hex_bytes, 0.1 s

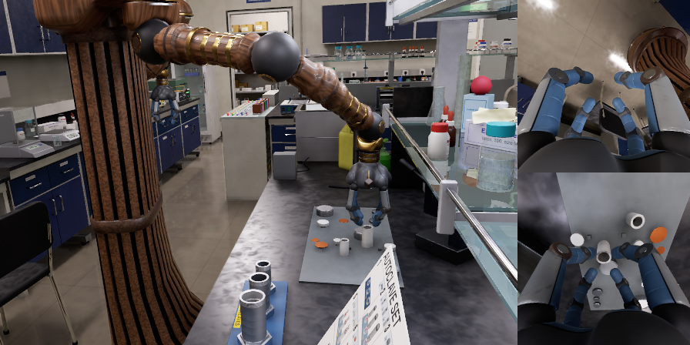R 311 506 1220, 0 100 0, -51 0 86, 45, tips 0 -32 179, 32 0 179, 0 32 179, -32 0 179. L -482 323 2150, 0 100 0, 92 0 -38, 60, tips 0 40 179, 39 0 178, 0 -39 178, -39 0 178. Base. Camera 606, -1 27 96, 100 4 0

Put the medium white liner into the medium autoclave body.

8017FB83E800800800C50800800800800800800800800800800800800800800800800800800B22800800800800800800800800800800800800800800800
